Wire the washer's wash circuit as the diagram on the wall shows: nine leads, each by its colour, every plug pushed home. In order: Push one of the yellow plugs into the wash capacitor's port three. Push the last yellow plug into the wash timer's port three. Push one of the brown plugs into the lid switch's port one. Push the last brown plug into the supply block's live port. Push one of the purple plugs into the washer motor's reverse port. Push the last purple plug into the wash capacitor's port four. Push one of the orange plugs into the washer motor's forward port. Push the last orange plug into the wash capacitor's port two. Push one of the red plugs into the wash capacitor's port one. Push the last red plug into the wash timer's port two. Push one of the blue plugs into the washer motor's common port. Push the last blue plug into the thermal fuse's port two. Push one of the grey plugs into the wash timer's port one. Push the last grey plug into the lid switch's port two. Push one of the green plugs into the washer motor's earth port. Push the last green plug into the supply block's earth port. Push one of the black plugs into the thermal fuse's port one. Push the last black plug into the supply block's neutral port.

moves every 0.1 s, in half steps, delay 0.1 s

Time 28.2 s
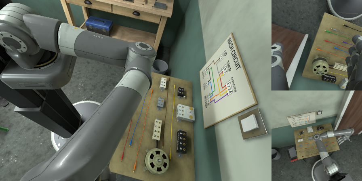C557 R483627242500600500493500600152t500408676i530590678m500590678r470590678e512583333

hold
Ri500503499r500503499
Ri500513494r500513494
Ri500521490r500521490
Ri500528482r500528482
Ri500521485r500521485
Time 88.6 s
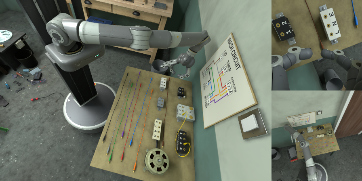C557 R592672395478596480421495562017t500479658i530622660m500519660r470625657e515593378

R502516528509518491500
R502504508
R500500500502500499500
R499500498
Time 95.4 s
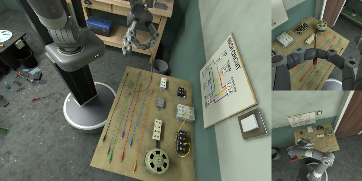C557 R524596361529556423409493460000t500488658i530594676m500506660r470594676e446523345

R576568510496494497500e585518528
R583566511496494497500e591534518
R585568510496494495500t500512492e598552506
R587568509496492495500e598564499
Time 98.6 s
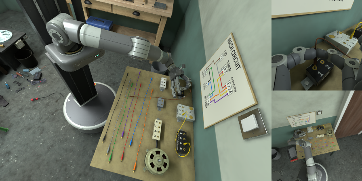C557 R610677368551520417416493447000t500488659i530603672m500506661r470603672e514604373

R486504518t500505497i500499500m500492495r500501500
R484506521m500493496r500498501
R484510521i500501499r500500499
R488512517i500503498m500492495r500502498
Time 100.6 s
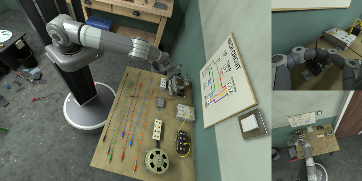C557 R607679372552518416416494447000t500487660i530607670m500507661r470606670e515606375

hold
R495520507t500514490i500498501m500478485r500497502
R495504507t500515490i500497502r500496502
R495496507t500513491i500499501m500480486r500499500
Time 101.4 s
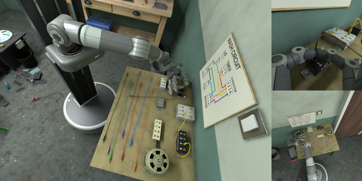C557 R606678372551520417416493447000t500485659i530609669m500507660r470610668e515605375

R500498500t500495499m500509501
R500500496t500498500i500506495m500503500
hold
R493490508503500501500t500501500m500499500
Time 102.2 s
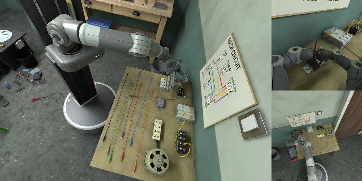C557 R603672377551526418416493446014t500480658i530623659m500518660r470625657e514597373

R430456489527492518500e456424410
R418470478527490520500e443432396
R416476474528488522500e433442395
R417478476528486522500e424450399
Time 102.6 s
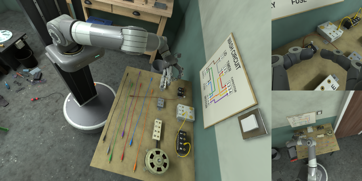C557 R588662377551548428421493439014t500480658i530623659m500518660r470625657e505581355

R415480477527488524500e419462402
R415486477526488525500e414476406
R417492476526486525500e410488410
R415500472527488527500e408500416
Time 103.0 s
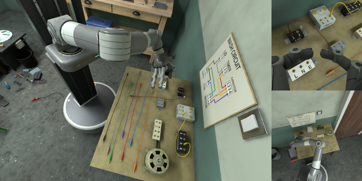C557 R569658372548569446429494430014t500480658i530623659m500518660r470625657e487572333

R415506472525488528500e409512422
R416514474525486528500e411524432
R417520476523486529500e412528438
R415528477523486529500e417532447
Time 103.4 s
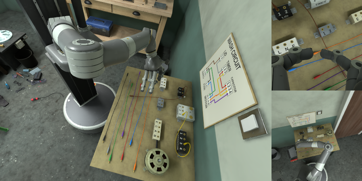C557 R550660367537586464438494422014t500480658i530623659m500518660r470625657e467574316

R415534477521488530500e425540454
R417538476519488531500
R417542476519486531500
R415542477519486531500e437536475
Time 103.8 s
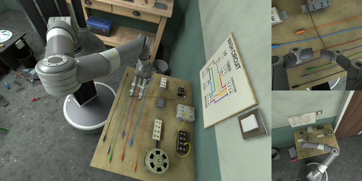C557 R531667362519596482448494415014t500480658i530623659m500518660r470625657e450582305

R415542477518486532500e443536479
R438532481512490525500e465524488
R471514492506496513500
hold
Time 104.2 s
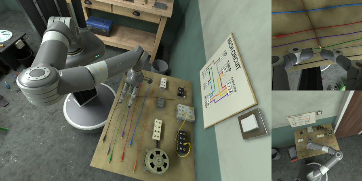C557 R514676357500600495458495409014t500480658i530623659m500518660r470625657e438589301

R500500500499500503500
hold
hold
hold
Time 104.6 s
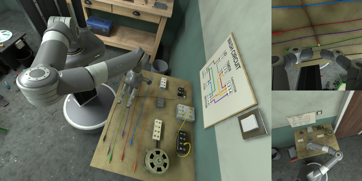C557 R513676357498600496458495409014t500480658i530623659m500518660r470625657e438589301

hold
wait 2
R507516497494490492500
R514532493489480486500
R514538493488476484500e489550492
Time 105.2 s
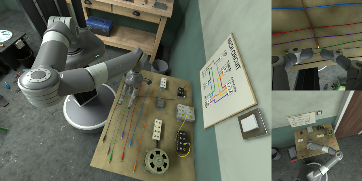C557 R514678356502600492463494407014t500480658i530623659m500518660r470625657e438590300

R513538494488478484500e488554493
R509534496492484488500e488544494
R504532498497490493500e489540496
R503532501497496495500
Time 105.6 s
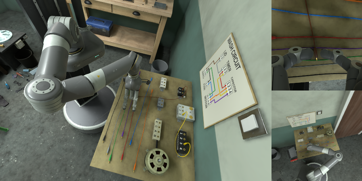C557 R517686355513598487476490403014t500480658i530623659m500518660r470625657e436600299

R500528500
R500516500
hold
hold
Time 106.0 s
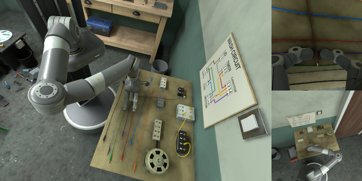C557 R517691355515598486477490403013t500481657i530623659m500518660r470625657e436605299

Rt500503500i500502498m500496500
Rt500504500m500495500
hold
Rt500504500m500495500
Rm500495500
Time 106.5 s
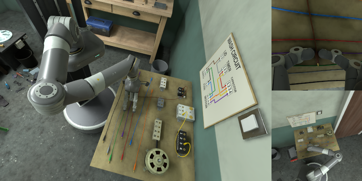C557 R517691355515598486477490403006t500484657i530622659m500513660r470625657e435605299

Rt500503500m500495500
Rt500504500m500495500
Rm500495500
R500498500t500504500m500495500
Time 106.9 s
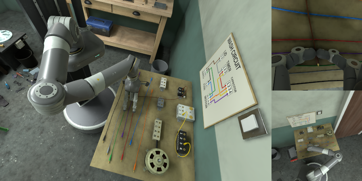C557 R517691355515598486477490403000t500486657i530622659m500508660r470625657e435605299

R500488500t500504500m500495500
R500476500t500505500m500500499e499486498
R500458500t500503498i500502498m500494496r500499501
R500448500t500507495i500499501m500488492r500496504e496462500
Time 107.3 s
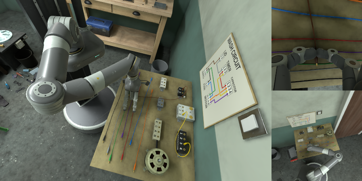C557 R517688355515598486477489403000t500488659i530622659m500507662r470625657e435603299

R500466500i500494505m500486492r500491508
R500490500t500508495i500491507m500485491r500491508
Rt500508494i500491507m500484490r500492506
Rt500509494i500492506r500491506
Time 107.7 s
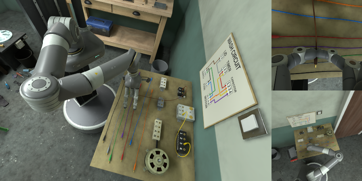C557 R517681355515598486477490403000t500489659i530615665m500507661r470617664e435598299

R503496501i500493505m500484490r500494504
R520472504499504498500i500496503r500498501
R537448508499508494500m500483489e532462511
R551454522497516490500t500510493m500482488r500503498e549464514
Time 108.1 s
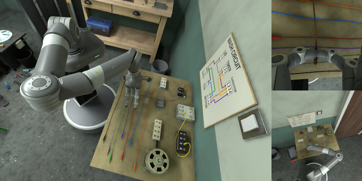C557 R519679355515598485475489404000t500489659i530609670m500507661r470605672e437595300

R556474533495522485500t500511492m500481487e564472518
R561484539493526481500t500512492m500480486e578470527
R560486542493526481500e580468532
R558486541493524481500e579464539
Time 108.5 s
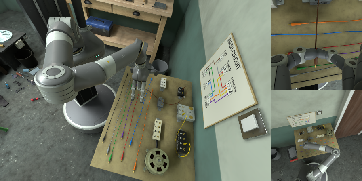C557 R531671362523595479459490409000t500489658i530608670m500507661r470604673e450588304

R557488539490524480500e584464548
R557488539488522479500e584466555
R554488538485520478500e579466557
R551488535484516477500e576470565
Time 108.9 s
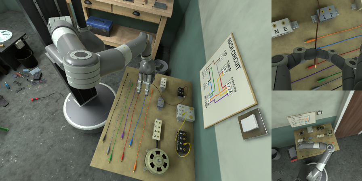C557 R546668371532588465440491421000t500489659i530608670m500507661r470604673e474578318

R551490535482514477500e574472571
R548492535480512477500e572474576
R547492533477510476500e570480580
R544490532477508476500e565486584
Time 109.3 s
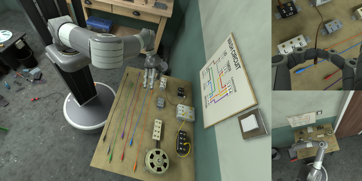C557 R556666378541577452431491428000t500489658i530608670m500507661r470604673e486574331

R543492530477506476500e560490587
R543492530475506476500e557492595
R544492532475506476500e553500596
R542496531476506478500e548510594
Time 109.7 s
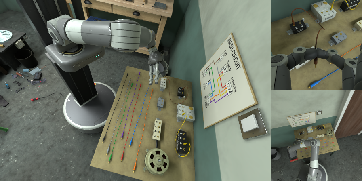C557 R567664384551558437426492434000t500489659i530608670m500507661r470604673e500571351

R539500526474506479500e543516593
R534510519478504482500e537530580
R527522514481502483500
R518538505482500486500
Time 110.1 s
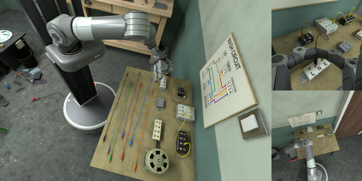C557 R576663390555537425422493438000t500489659i530608670m500507661r470604673e509575370

R513544498486500489500
R505530497492500493500
hold
hold
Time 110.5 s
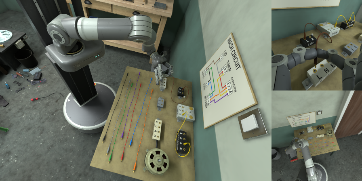C557 R579671390557524422421493440000t500489659i530608670m500507661r470604673e514583381

hold
R502516499e502514495
R502528499e505530497
R503530496
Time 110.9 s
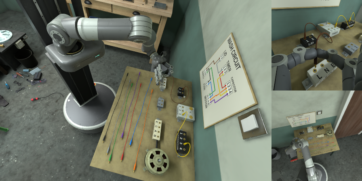C557 R579672390558524422421493439000t500489659i530608670m500507661r470604673e514585380

R504522494
R500512496
R496506500
R489504510
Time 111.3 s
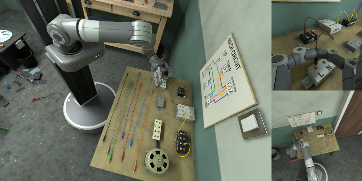C557 R579677389558524422421493439000t500489658i530608670m500506661r470604673e515589380

R481504516
R478506519
R477510522e503504514
R484512517e503508510
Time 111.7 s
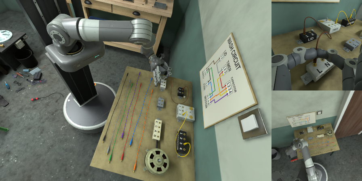C557 R577677392558523422421494439000t500489659i530608670m500507661r470604673e515588383

R492514511
R495512504
hold
hold
